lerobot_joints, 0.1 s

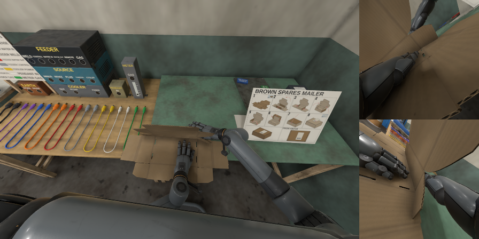R joints 7 33 -34 102 56 -43 -37, 507 -82 789, 16 19 -97, 45 86 24, 24, tips 51 106 74, 33 140 100, 6 153 101, -22 144 97. L joints -13 16 -58 85 -77 -51 104, 386 8 731, 45 0 -89, -89 -4 -45, 28, tips 57 -104 73, 33 -143 95, 6 -154 101, -22 -144 96. Torso joints 716. Base. Camera 122 9 1462, 60 7 -80, 12 -99 0
{"right_j1.pos": 6.9, "right_j2.pos": 32.7, "right_j3.pos": -33.7, "right_j4.pos": 102.3, "right_j5.pos": 56.5, "right_j6.pos": -43.0, "right_j7.pos": -37.4, "right_grip.pos": 25, "right_thumb_x.pos": 50.7, "right_thumb_y.pos": 105.8, "right_thumb_z.pos": 73.7, "right_index_x.pos": 33.0, "right_index_y.pos": 140.2, "right_index_z.pos": 99.9, "right_middle_x.pos": 5.6, "right_middle_y.pos": 153.1, "right_middle_z.pos": 101.2, "right_ring_x.pos": -21.8, "right_ring_y.pos": 144.0, "right_ring_z.pos": 97.3, "left_j1.pos": -12.8, "left_j2.pos": 16.3, "left_j3.pos": -57.9, "left_j4.pos": 84.9, "left_j5.pos": -77.4, "left_j6.pos": -51.5, "left_j7.pos": 103.8, "left_grip.pos": 29, "left_thumb_x.pos": 56.8, "left_thumb_y.pos": -103.8, "left_thumb_z.pos": 73.4, "left_index_x.pos": 33.4, "left_index_y.pos": -143.3, "left_index_z.pos": 95.2, "left_middle_x.pos": 5.6, "left_middle_y.pos": -153.9, "left_middle_z.pos": 100.5, "left_ring_x.pos": -21.9, "left_ring_y.pos": -144.5, "left_ring_z.pos": 96.5, "t1.pos": 715.5, "forward.pos": 0.0, "left.pos": 0.0, "turn_left.pos": 0.0}

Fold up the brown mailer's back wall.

{"right_j1.pos": 2.4, "right_j2.pos": 33.0, "right_j3.pos": -34.8, "right_j4.pos": 104.4, "right_j5.pos": 53.0, "right_j6.pos": -38.4, "right_j7.pos": -40.3, "right_grip.pos": 29, "right_thumb_x.pos": 60.3, "right_thumb_y.pos": 102.5, "right_thumb_z.pos": 73.2, "right_index_x.pos": 33.5, "right_index_y.pos": 142.7, "right_index_z.pos": 96.5, "right_middle_x.pos": 5.6, "right_middle_y.pos": 153.1, "right_middle_z.pos": 101.2, "right_ring_x.pos": -22.1, "right_ring_y.pos": 144.0, "right_ring_z.pos": 97.4, "left_j1.pos": -12.7, "left_j2.pos": 15.5, "left_j3.pos": -57.4, "left_j4.pos": 83.7, "left_j5.pos": -75.3, "left_j6.pos": -51.1, "left_j7.pos": 101.5, "left_grip.pos": 27, "left_thumb_x.pos": 59.3, "left_thumb_y.pos": -102.9, "left_thumb_z.pos": 73.6, "left_index_x.pos": 32.5, "left_index_y.pos": -139.7, "left_index_z.pos": 99.7, "left_middle_x.pos": 5.6, "left_middle_y.pos": -150.9, "left_middle_z.pos": 103.9, "left_ring_x.pos": -21.2, "left_ring_y.pos": -141.7, "left_ring_z.pos": 99.6, "t1.pos": 714.2, "forward.pos": -0.2, "left.pos": 0.0, "turn_left.pos": 0.0}
